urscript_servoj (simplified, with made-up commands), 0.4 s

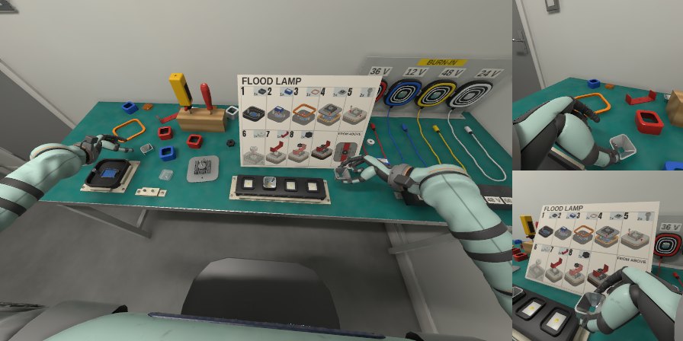R joints 5 53 0 125 87 -61 58, 429 -228 104, 0 69 -72, 100 2 2, 22, tips 13 16 104, 13 63 105, 6 38 53. L joints 3 72 -3 92 67 -32 82, 527 509 69, 50 -49 -72, -70 -72 0, 34, tips 13 -8 105, 13 -71 106, 5 -37 63. Torso joints 223. Base. Camera 146 6 533, 54 5 -84, 7 -100 -1
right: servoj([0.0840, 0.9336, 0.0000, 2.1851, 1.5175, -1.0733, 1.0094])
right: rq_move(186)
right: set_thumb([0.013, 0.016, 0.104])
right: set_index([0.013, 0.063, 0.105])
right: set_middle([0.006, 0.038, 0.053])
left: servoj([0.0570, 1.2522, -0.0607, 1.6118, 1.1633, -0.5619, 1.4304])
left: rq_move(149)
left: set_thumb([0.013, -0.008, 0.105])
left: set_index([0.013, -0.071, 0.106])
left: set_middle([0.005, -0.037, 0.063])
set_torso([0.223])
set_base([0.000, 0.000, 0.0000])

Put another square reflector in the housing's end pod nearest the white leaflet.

right: servoj([0.0132, 0.8434, -0.0034, 2.1443, 1.5714, -0.9768, 0.8821])
right: rq_move(234)
right: set_thumb([0.014, 0.030, 0.102])
right: set_index([0.014, 0.049, 0.102])
left: servoj([0.0584, 1.2517, -0.0615, 1.6110, 1.1630, -0.5625, 1.4304])
left: rq_move(148)
